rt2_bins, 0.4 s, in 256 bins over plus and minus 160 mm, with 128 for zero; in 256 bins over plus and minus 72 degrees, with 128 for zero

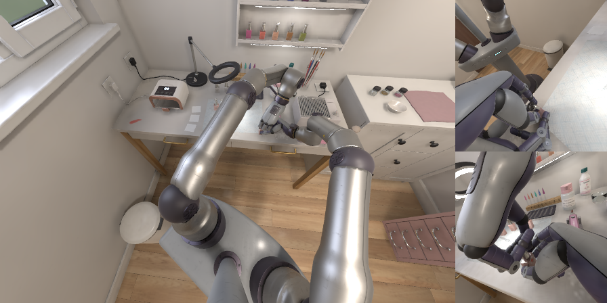R 562 215 32, -48 69 -54, 82 57 0, 27, tips 17 30 137, 24 74 138, 6 74 138, -11 28 71. L 558 216 66, 14 16 -98, 98 10 16, 0, tips 17 -36 137, 24 -67 139, 5 -37 99, -11 -30 88. Camera 24 41 678, 41 31 -86, 61 -79 0

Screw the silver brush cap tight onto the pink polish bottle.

0 128 128 128 128 128 128 226 128 126 128 128 129 128 128 129 129 128 127 131 127 128 128 128 128 100 255 130 112 122 126 148 119 128 129 124 128 130 124
